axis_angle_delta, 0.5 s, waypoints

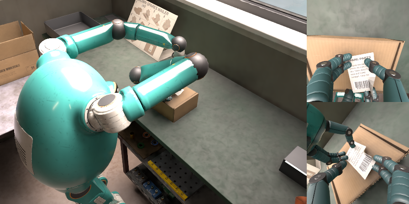R 460 -18 125, 73 2 -69, -45 -73 -50, 60, tips 0 -35 146, 12 45 146, -12 39 146. L 535 -3 106, 0 0 -100, 9 -100 0, 29, tips 0 24 146, 12 -22 146, -12 -22 146. Base. Camera -275 -849 982, 47 60 -64, 79 -62 0

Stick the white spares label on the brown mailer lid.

right position: -0.8 -0.2 0.5; rotation: -0.17 0.98 0.05 0.8; gripper: 6.5; thumb: 0.0 -0.2 0.0; index: 0.0 -0.9 0.1; middle: 0.0 1.3 -0.1
left position: 0.0 0.2 -0.5; rotation: 0.78 0.62 0.04 0.4; gripper: 3.1; thumb: 0.0 0.0 0.0; index: 0.0 -0.2 0.1; middle: 0.0 -0.1 0.0
base: 0.0 0.0 0.0
